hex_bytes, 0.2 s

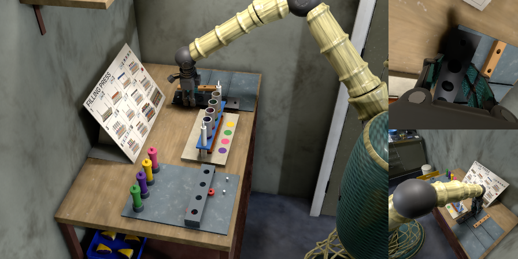R -51 1095 1459, 5 98 21, 21 -21 96, 51. Camera 1140, -2 66 75, 100 3 0

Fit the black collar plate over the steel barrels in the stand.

80082D7FA8B97FC7FF99A
